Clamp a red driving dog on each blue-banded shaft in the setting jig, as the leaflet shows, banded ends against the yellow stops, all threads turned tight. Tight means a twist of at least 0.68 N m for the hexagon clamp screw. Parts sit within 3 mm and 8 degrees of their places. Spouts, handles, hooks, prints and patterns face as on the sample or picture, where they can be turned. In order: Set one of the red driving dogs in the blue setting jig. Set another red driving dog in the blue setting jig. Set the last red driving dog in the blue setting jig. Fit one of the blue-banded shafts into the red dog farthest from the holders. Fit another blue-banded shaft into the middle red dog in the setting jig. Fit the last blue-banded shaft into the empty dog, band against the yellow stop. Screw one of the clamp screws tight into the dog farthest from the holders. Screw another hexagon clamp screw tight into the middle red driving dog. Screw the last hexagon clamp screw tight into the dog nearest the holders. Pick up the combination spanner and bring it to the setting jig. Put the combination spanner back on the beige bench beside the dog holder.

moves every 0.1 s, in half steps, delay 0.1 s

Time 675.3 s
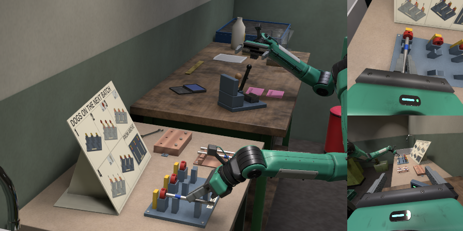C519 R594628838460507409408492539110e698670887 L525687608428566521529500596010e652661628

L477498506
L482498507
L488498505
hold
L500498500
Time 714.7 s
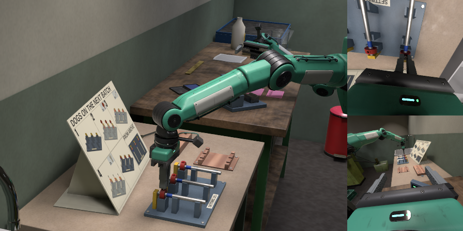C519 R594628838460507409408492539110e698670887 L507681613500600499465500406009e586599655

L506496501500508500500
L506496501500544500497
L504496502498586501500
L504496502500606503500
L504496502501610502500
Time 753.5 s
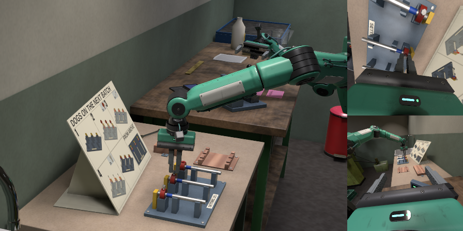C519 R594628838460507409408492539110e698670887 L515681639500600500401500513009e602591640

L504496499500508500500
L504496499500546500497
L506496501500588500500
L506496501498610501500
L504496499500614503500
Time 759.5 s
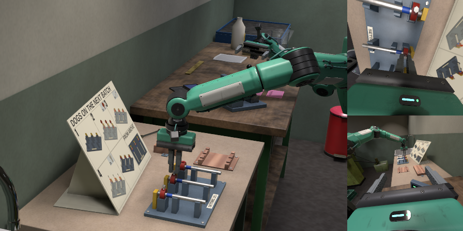C519 R594628838460507409408492539110e698670887 L515681639500600500407500536008e602592639

L504496499500610500500
L503496500498610501500
L503496500498608501500
L504496502500608503500
L503496500500610503500
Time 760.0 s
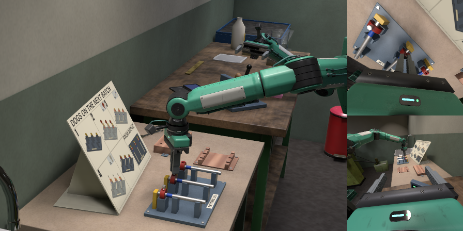C519 R594628838460507409408492539110e698670887 L515681639500600500480500598008e604597637

L504496502500610503500
L503496500498610501500
L504496502498610501500
L504496502501610502500
L503496500501610502500
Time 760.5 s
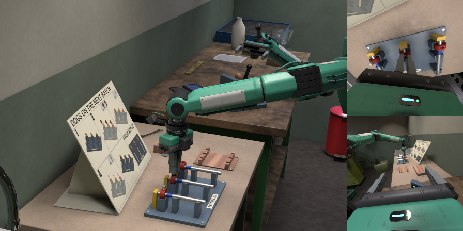C519 R594628838460507409408492539110e698670887 L515681639500600499572500569008e605602635

L503496500500608503500
L504496502500608503500
L504496502500610503500
L504496502500610503500
L504494502500602503500
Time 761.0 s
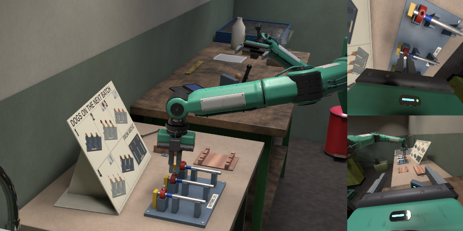C519 R594628838460507409408492539110e698670887 L515681639500600500597500477008e606605634

L504494502501566502500
hold
hold
hold
L504496502500502503514
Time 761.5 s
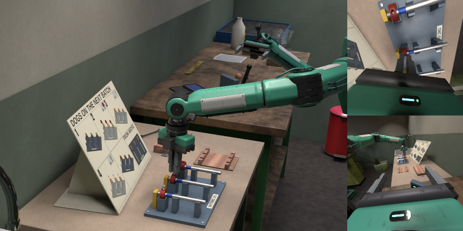C519 R594628838460507409408492539110e698670887 L515681639500600500575500434008e606606634

hold
L506496501
L507496499500500500500
L507496499500474500500
L507494499500430500500
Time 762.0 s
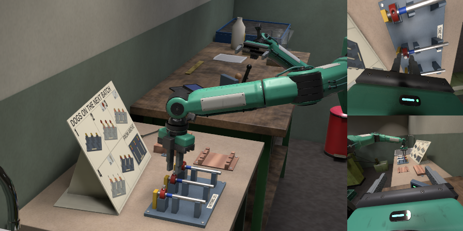C519 R594628838460507409408492539110e698670887 L514681639500600500576500435022e606605634

L506492501500400500500
L506492501502388499500
L507492502503386500500
L508492501500386500500
L506490501500386500500
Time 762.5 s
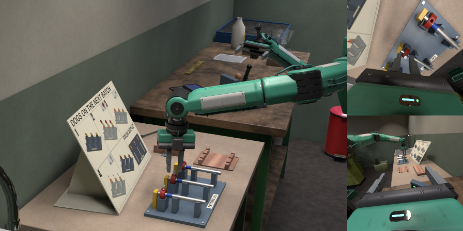C519 R594628838460507409408492539110e698670887 L514680639500600500598500522022e606604634

L507494502500386500500
L505488503500410500500
L506478508500454500500
L510472528501480502506
L512470558501480502500e498466507
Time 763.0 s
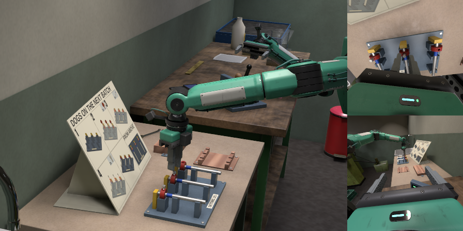C519 R594628838460507409408492539110e698670887 L514677640500600500558500582022e605600635

L515474584500474500500
L516484601499468498500
L514490608500466500500
L514494611501464502500
L515496609503464500500
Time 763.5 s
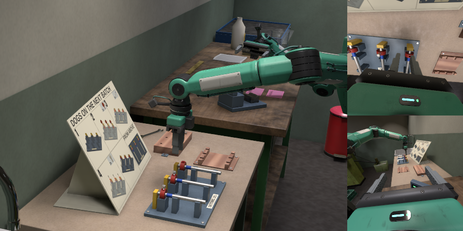C519 R594628838460507409408492539110e698670887 L517673664499600499534501594028e604591638

L515496609502464499500
L514498611500464500500
L514498611500464500500
L512498609503464500500
L512498609503464500500
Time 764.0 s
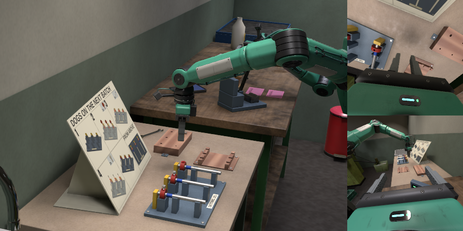C519 R594628838460507409408492539110e698670887 L520673693500600499502501600028e596580650

L512498609501466502500
L514498611500466500500
L514498611500464500500
L512498609501464502500
L512500609501464502500
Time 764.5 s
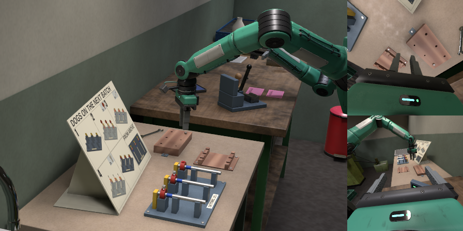C519 R594628838460507409408492539110e698670887 L523674722499600499470501595028e586570670

L514502608503464500500e469488588
L513510606502464499500e469498591
L511520605500464500500e468512586
L511534595501468502500e467530574
L508548576501472502500e469546554
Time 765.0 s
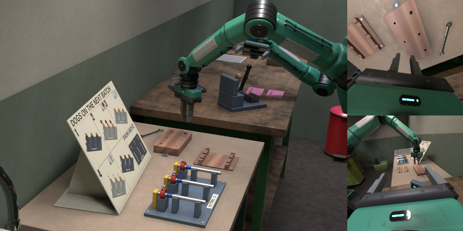C519 R594628838460507409408492539110e698670887 L526678751499600499441500580028e579567693

L507550549500480500500e474548537
L503540523
L502522506
L503508500
L504498499501500502500
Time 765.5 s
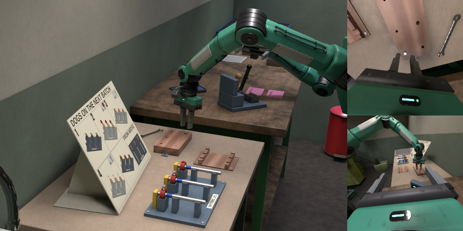C519 R594628838460507409408492539110e698670887 L527688760499600499432500573028e574575702

hold
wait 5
L502498499
hold
L500498500
L500498500
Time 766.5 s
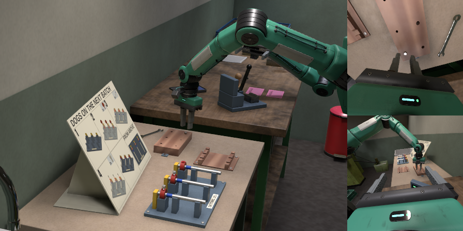C519 R594628838460507409408492539110e698670887 L527688760499600500432500573028e574575702

hold
hold
L503508500
L503518500502500499500
L502526499
L500528500
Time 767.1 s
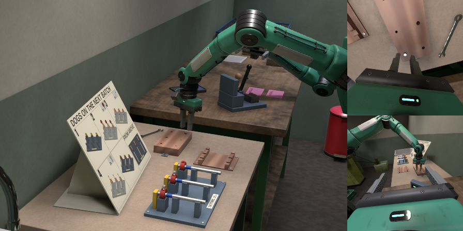C519 R594628838460507409408492539110e698670887 L527690760499600500432500573028e573577703

L503518500500502500500
L503506500
L503498500500500500500
L503498500
hold
L503498500500500500472
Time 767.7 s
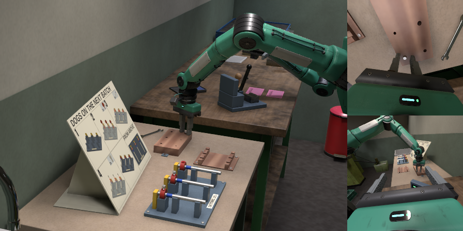C519 R594628838460507409408492539110e698670887 L526695760500600500432500573028e572580704

hold
hold
hold
L503496500
L503484500
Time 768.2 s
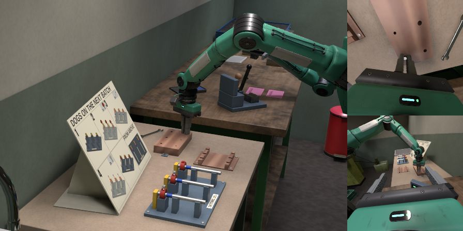C519 R594628838460507409408492539110e698670887 L526695760500600500432500573008e572580704

L502468499
L503444495500490500500
L503428487500480500500
L501426473500470500500e520464471
L501436457500464500500e521470462
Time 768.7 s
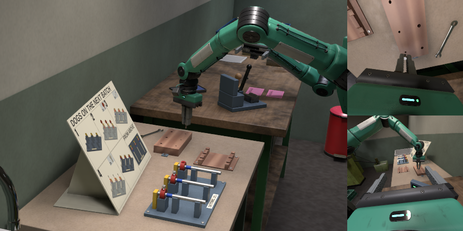C519 R594628838460507409408492539110e698670887 L526682758500600500425500566008e575573701

L501450445500462500500e521474459
L499462436500462500500e520478458
L500472430499462498500e520484458
L501478426497462500500e520490458
L501486426497462500500
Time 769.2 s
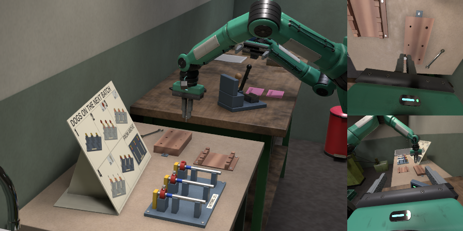C519 R594628838460507409408492539110e698670887 L526672742500600501407500537008e581566688

L500490425500462500500
L500494425500460500500
L500496425500460500500
L500496425498462501500
L500496425497462500500
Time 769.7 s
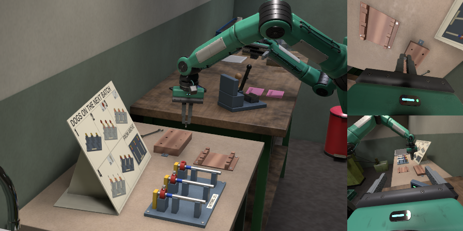C519 R594628838460507409408492539110e698670887 L525671722500600501400500501008e587564676

L500498425499462498500
L500498425500462500500
L500498425500462500500
L500496425498462501500e516506469
L500496425498462501500
